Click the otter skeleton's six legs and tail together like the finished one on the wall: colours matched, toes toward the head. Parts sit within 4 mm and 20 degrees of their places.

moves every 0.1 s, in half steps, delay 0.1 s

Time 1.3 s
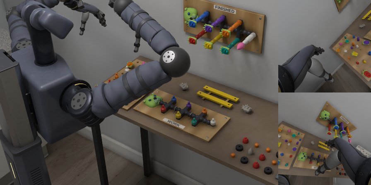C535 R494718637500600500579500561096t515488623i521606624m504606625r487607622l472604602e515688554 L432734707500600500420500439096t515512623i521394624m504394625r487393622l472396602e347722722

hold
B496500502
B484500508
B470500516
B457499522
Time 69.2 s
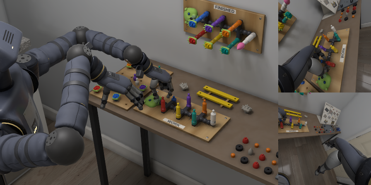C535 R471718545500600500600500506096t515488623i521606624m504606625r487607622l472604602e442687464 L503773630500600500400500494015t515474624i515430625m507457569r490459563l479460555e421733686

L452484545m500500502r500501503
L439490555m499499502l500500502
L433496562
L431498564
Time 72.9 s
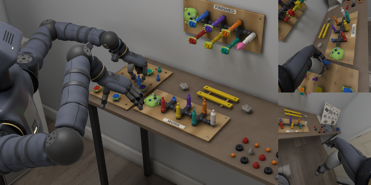C535 R471718545500600500600500506096t515488623i521606624m504606625r487607622l472604602e442688464 L486773657500600500400500494003t515467624i516441626m506456569r490460561l479460555e395730698

L594500459e596504469
L592504459500500498500m500500497r500499497l500499498
L584506463
L570510470t503480493m500500497l500499498
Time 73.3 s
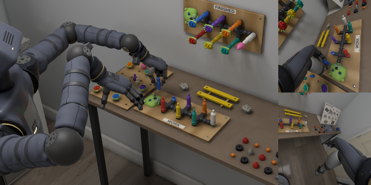C535 R471718545500600500600500506096t515488623i521606624m504606625r487607622l472604602e442688464 L504773649501600500400501494003t515467624i516441626m506456567r490460558l479460553e411731692

L549518479
L527522488m500499498r500499499l500499499
L512516495
L502506498500500498500
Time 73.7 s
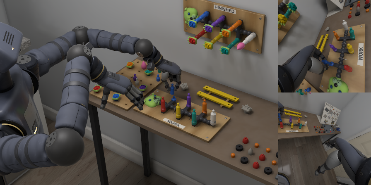C535 R471718545500600500600500506096t515488623i521606624m504606625r487607622l472604602e442688464 L516777644501600500400501494003t515467624i516441626m506455563r490459557l478459551e422733685

Lr499498499
L498500500500500498500
L500500500
hold
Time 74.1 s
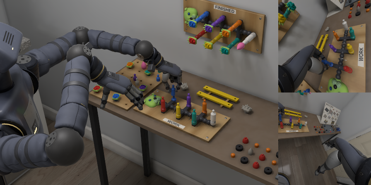C535 R471718545500600500600500506096t515488623i521606624m504606625r487607622l472604602e442688464 L516778644502600500400502494003t515467624i516441626m506455563r490457556l478458551e422734686

L500500500
L500504500500500498500t503481494i504518493
L502508502500500496500
L502514502
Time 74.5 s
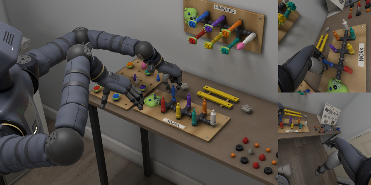C535 R471718545500600500600500506096t515488623i521606624m504606625r487607622l472604602e442688464 L516778644503600500400503494003t515467624i517441626m506455563r490457556l478458551e422734686

L500514502t502487496i501514495
L500510500t501496499i499505498
L500506500t500501500i499499500
Lt501502500i499498500
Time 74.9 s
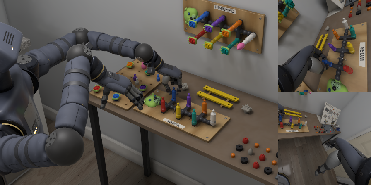C535 R471718545500600500600500506096t515488623i521606624m504606625r487607622l472604602e442688464 L517781644504600500400504494005t514468624i518440626m506455563r490457556l478458551e421735686

L500498500t501503500i499497500
L500480498500500506500t501504500i499496500
L500464498500500508500t500505500i498494500m500501505r500502504l501502502
L500472498500500506500t500503500m500502507r500501504l500501503
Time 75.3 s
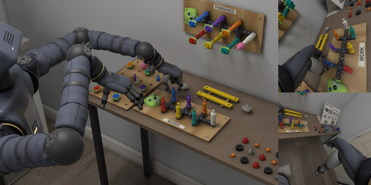C535 R471718545500600500600500506096t515488623i521606624m504606625r487607622l472604602e442688464 L517777644501600500400501494011t515472624i517436626m506455564r490458556l478459551e423734685

L500488500i498498499m500502508r500502507l501502506
Lm500500506
Lt500495500i499506500m500499505r500501506l501501505
Lt500494500i500504500
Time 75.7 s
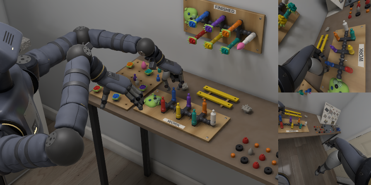C535 R471718545500600500600500506096t515488623i521606624m504606625r487607622l472604602e442688464 L517776644500600500400500494013t515473624i515433625m506457572r490460563l479461557e423733685

Li500505500
Lt500495500i501506500l500500501
Lt500496500
Lt500496500i501505500
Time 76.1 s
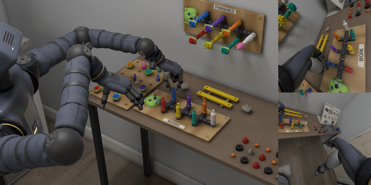C535 R471718545500600500600500506096t515488623i521606624m504606625r487607622l472604602e442688464 L517775644500600500400500494002t515466624i516441626m506456574r490460566l479461560e423733685

Lt500496500i501506500
Lt500495500i500506500
Lt500496499i500505498m500500499
Lt501490496i502511495m500500497r500500497l500500498
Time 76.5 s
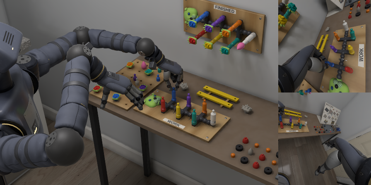C535 R471718545500600500600500506096t515488623i521606624m504606625r487607622l472604602e442688464 L517775644500600500400500494000t515464625i516444627m506456574r490460566l478461560e423733685

Lt502483493i503516492l501500497
Li503516493m500500497r500500497
L500502500t502483494m500500497r500500497l501499497
L498514502500500502500i503516494m500500497r500500497
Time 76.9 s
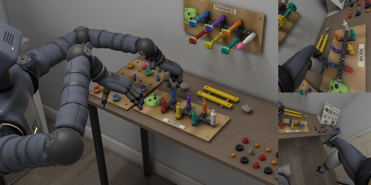C535 R471718545500600500600500506096t515488623i521606624m504606625r487607622l472604602e442688464 L517776644500600500400500494000t515462624i517445625m506456571r490460563l479461557e423733685

L498528502m500500497l501500498
L496534504500500504500m500500497r500499497l500500498
L496542504500500506500
L496542504i502516493m500500497r500499497l500500498
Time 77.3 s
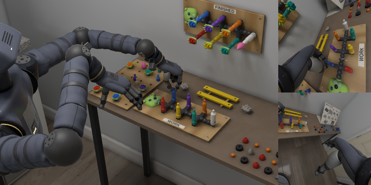C535 R470718544500600500600500506096t515488623i521606624m504606625r487607622l472604602e442688464 L517777644500600500400500494000t515462624i517446625m506456567r490460560l479460554e423734685

hold
L496542506t502484494m500500497r500499498l500499498
hold
L496538504
L498524502502500504500m500499499r500499499l500499499
L498508500500500502500t501488496i501512496
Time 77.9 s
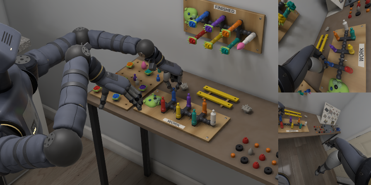C535 R470718544500600500600500506096t515488623i521606624m504606625r487607622l472604602e442688464 L517777644500600500400500494000t515462624i517446625m506456564r490458557l478459552e423734685

L500504500500500502500t500496499i500504499m500499500
L500504500t500501500i500499500m500501501r500501501l500501501e500492500
L498502500t500502500i500497500
Lt500503500i500496500
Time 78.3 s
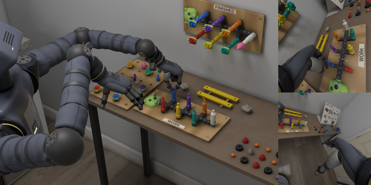C535 R471718545500600500600500506096t515488623i521606624m504606625r487607622l472604602e442687464 L517777644500600500400500494000t514464624i517445625m507455564r490458557l478459551e423733685

L500502500t500504500i500496500
L500498500t500509500i499488500m500501504r500500502l501501503
L500488500t501508500i499487500m500500504r500501506
L496478502i499492500m500500504
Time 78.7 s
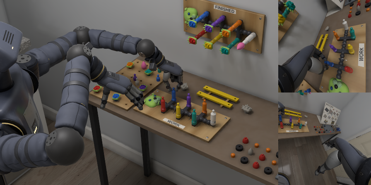C535 R471718545500600500600500506096t515488623i521606624m504606625r487607622l472604602e442688464 L517777644499600500400499494005t514468624i516440625m507456565r490459558l478460552e423733685

L485474515m500500502l500500502
L470478530m500500506r500500502
L453484547t500501500m500500502r500500502l500500502
L441490559m500500502r500500502
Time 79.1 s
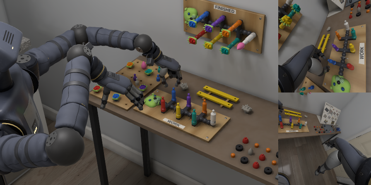C535 R471718545500600500600500506096t515488623i521606624m504606625r487607622l472604602e442688464 L513772647500600500400500494015t515474624i516431625m507457570r490460563l478460556e419731687

L436494566m500500502r500500502l500500502
L432498566
L432500566500500500500l500500502
L432502568l501500502
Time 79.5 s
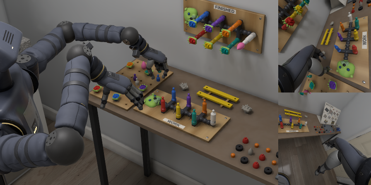C535 R471718545500600500600500506096t515488623i521606624m504606625r487607622l472604602e442688464 L497771663500600500400500494015t515475624i516431625m507457573r490460566l478460558e398730697

L432506568
L434512566
L443520557
L454528545
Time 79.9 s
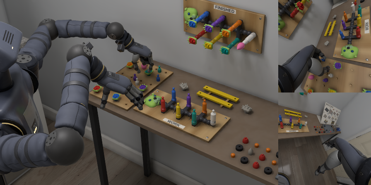C535 R471718545500600500600500506096t515488623i521606624m504606625r487607622l472604602e442688464 L483773678500600500400500494015t515475624i516431625m507457574r490460566l479461560e380728700

L471534528
L487534513
L496522504
hold
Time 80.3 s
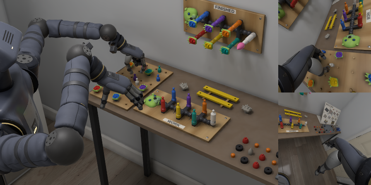C535 R471718545500600500600500506096t515488623i521606624m504606625r487607622l472604602e442688464 L477780683500600500400500494015t515475624i516431625m507457574r490460566l479460560e375728700

hold
hold
L498522500
L498542500
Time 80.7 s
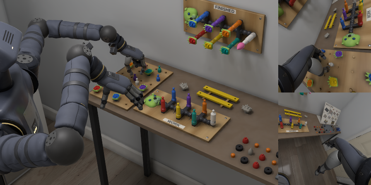C535 R471718545500600500600500506096t515488623i521606624m504606625r487607622l472604602e442688464 L477782683500600500400500494015t515475624i516431625m507457574r490460566l479460560e375728700

L498548500
L500542500t500496500i499503500
L500528500
L500514498t500496500i500504500
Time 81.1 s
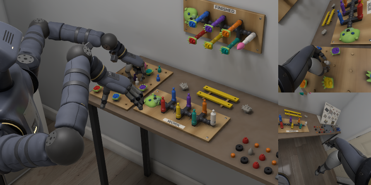C535 R471718545500600500600500506096t515488623i521606624m504606625r487607622l472604602e442688464 L477790683500600500400500494012t515472624i515433625m507457574r490460566l479460560e376728700

Lt500496500i500504500
L500500500i500504500
Lt500497500i500504500
L500498500t500496500i501504500
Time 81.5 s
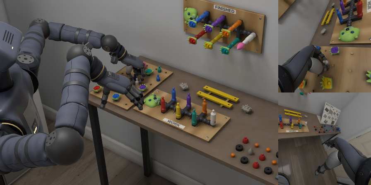C535 R471718545500600500600500506096t515488623i521606624m504606625r487607622l472604602e442688464 L477791683500600500400500494006t515468624i515437625m507457574r490460566l479460560e376729700

L500486500i501505500
L500472500t500499500i500502500
L502454496t501494498i501507498m500500499r500500499l500500499
L505440490t501488496i501512496m500500497r500500497l500500497
